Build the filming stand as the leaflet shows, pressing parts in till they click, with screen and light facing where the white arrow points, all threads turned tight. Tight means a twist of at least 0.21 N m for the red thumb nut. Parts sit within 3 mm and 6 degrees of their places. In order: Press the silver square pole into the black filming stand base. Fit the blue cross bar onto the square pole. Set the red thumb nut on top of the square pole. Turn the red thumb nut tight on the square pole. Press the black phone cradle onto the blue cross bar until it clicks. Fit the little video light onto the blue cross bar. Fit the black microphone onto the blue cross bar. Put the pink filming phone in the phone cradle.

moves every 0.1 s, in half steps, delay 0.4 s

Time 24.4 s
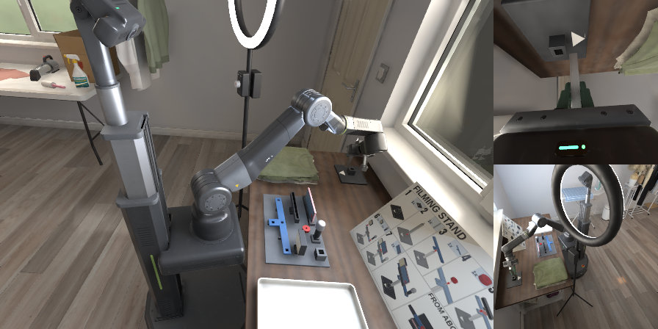C535 R638656498503570572400499505015e555571434

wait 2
R517498493
R533498490500500498500
R535502490
R525504494
R513508496
R502512498
R498512498
R498510500
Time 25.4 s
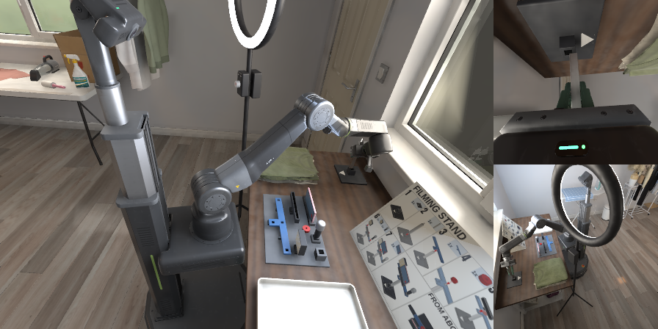C535 R643656496503570572400500504015e558575434

R500506498
hold
hold
R498506498
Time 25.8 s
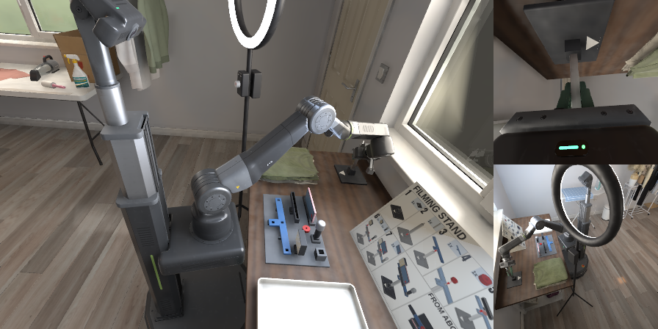C535 R645659496503569572400500505015e560577434

R498516498
R498522498
R498520498
R498520498
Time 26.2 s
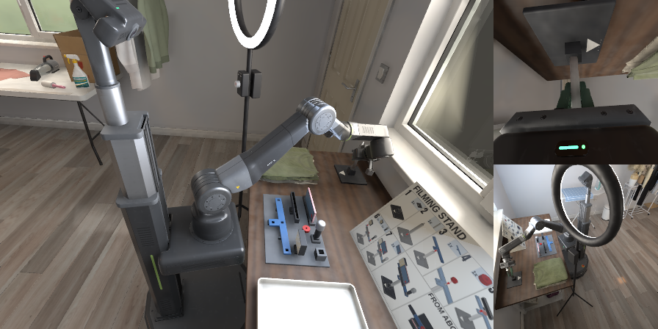C535 R645660496503570572400500505015e560578434

R498518498
R500520500
R500524500
R498524500
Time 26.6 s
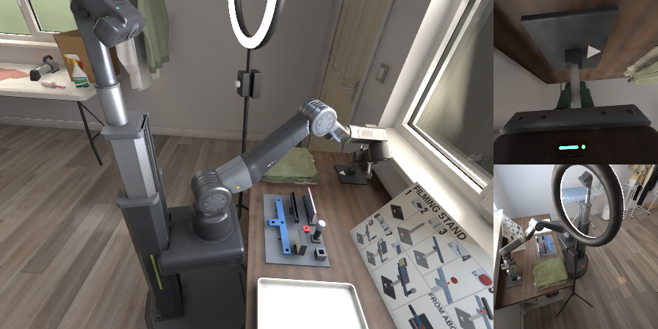C535 R645664496503569572400500505015e561580434

R498522500
R498516498
R498508498
R500502498
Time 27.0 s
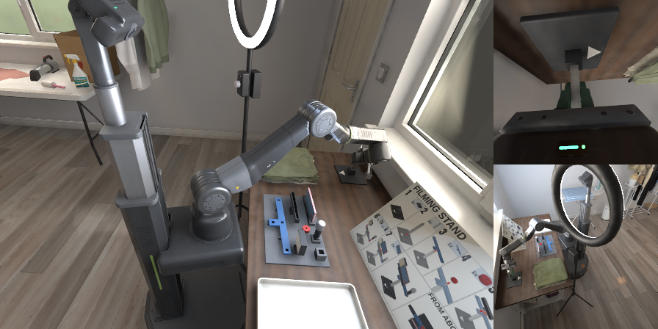C535 R645665496504569572400500505015e562581434

R499498496
hold
hold
R498496498500500500500
hold
